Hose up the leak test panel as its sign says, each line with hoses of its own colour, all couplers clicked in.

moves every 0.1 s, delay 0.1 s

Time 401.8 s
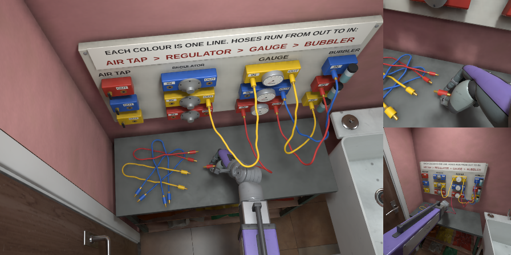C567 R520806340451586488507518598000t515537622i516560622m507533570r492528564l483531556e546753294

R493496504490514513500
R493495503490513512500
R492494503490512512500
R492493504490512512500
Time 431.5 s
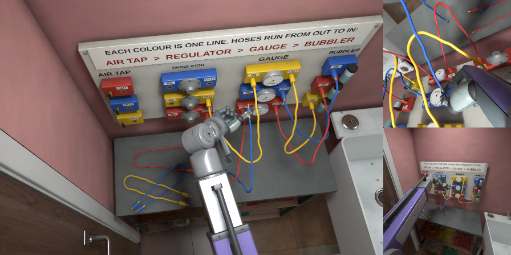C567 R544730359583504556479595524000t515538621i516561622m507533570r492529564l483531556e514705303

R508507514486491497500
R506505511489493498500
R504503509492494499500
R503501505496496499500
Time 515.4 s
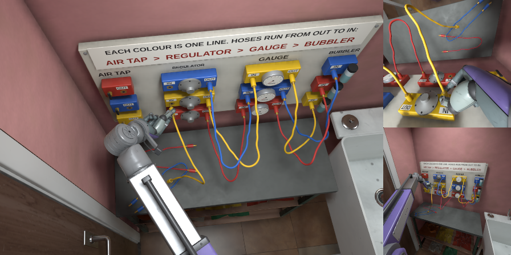C567 R486737361564513576483598498000t515535622i517558622m507533570r492529564l483531556e470706306

R501499502i501485495
R501499502
R501499502
Rt502518493i503482494
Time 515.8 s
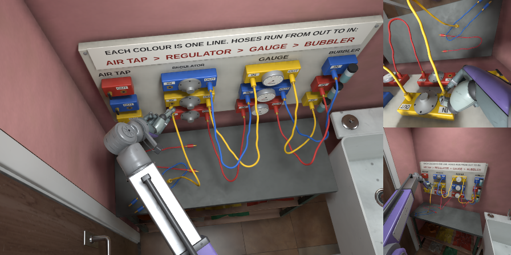C567 R486737362564513576483598498000t516535622i516559622m507533570r492529564l483531556e470706307

R502499502t502520491i504479492
Rt502523490i504476491
Rt502526488i505473489
Rt503528486i506471487
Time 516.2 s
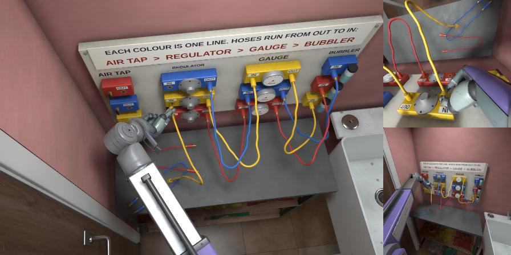C567 R486737362564513575483598498000t516535622i517559622m507533570r492529564l483531556e470706307

Rt503530485i505470486
hold
R501499499i505471487
R502499496
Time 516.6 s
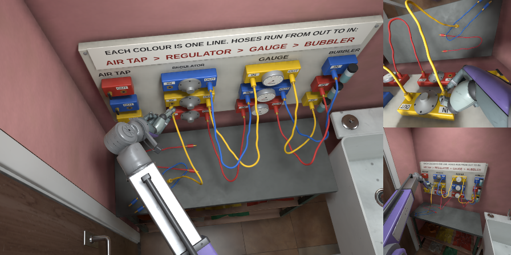C567 R486737362564513575483598498000t516535622i517558622m507533570r492529564l483531556e470706307

R503499496
R505498497t503523490i503477491
R504498500t502514494i501485495
R503499502
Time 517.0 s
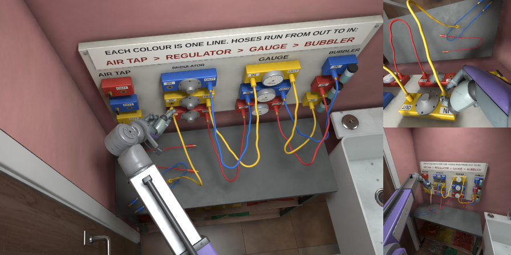C567 R486736361564513576483598498000t514535622i517558622m507533570r492529564l483531556e470706306

R501499503i502485495
R501499502
R501499501
R501499502t502516494i503484495
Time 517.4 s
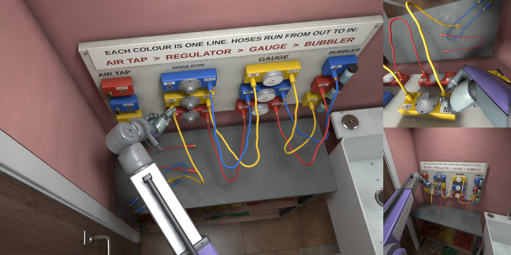C567 R486736362564513576483598498000t515535622i517559622m507533570r492529564l483531556e470706307

hold
Rt502519493i503481493
Rt502522491i502478492
Rt502525489i502476490
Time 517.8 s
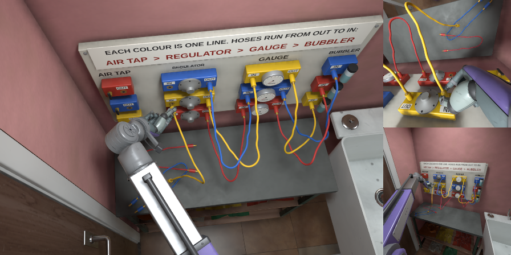C567 R486736363564513576483598498000t516535622i520558622m507533570r492529564l483531556e470706307

Rt502528487i501473488
Rt504530485i504471487
hold
Ri505472487
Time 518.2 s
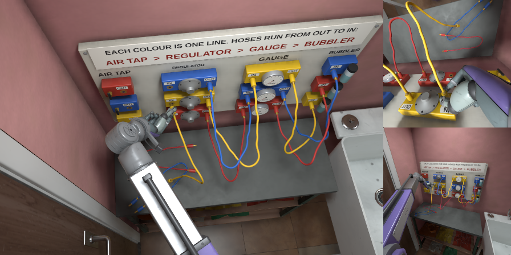C567 R487737363564513575483598498000t515535622i517557621m507533570r492529564l483531556e470706307

hold
R501499500
R501500500
R502501500
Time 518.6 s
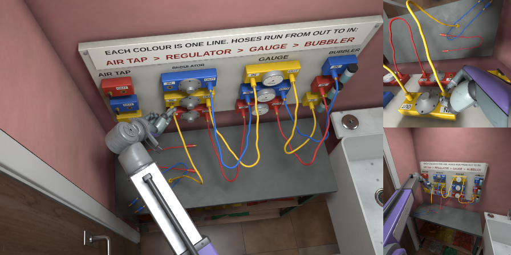C567 R487737363564513575483598498000t515535622i517558621m507533570r492529564l483531556e470706307

R503501500
R504499500
R503497500
R502496500t504529486i505473488
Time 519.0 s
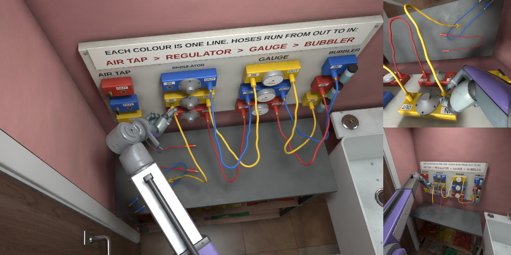C567 R487737363564513576483598498000t515535622i517558621m507533570r492529564l483531556e471706307

R500496499t503520492i503482494
R499497499t503515495i502487496
R498499499
R500500500
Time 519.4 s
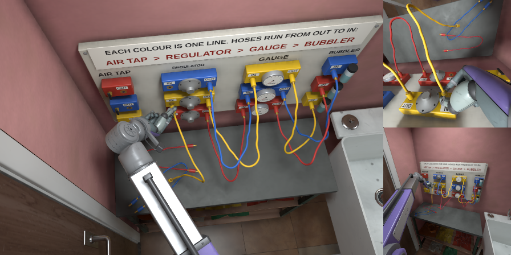C567 R487736363564513576483598498000t515534622i517558622m507533570r492529564l483531556e471705307

R502500501t503517493i502486495
R503500501t503520492i503483494
Rt502523490i503479492
Rt502522491
